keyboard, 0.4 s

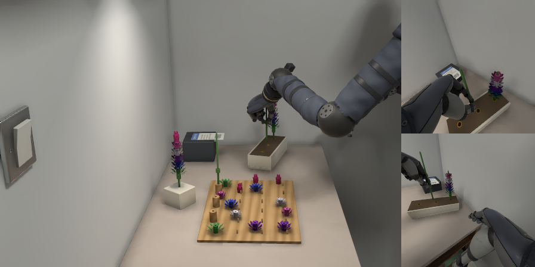R 441 548 1706, -45 86 -22, -49 -3 87, 96, tips 15 -12 123, 21 106 124, 4 106 125, -13 107 122, -28 104 102. L 196 508 1705, 24 91 35, 83 0 -56, 1, tips 16 -35 124, 17 -57 126, 6 -45 62, -11 -43 56, -22 -42 51. Camera 652, -1 30 95, 100 5 0

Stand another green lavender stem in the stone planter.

L> d6 f5 w6 j1 x1
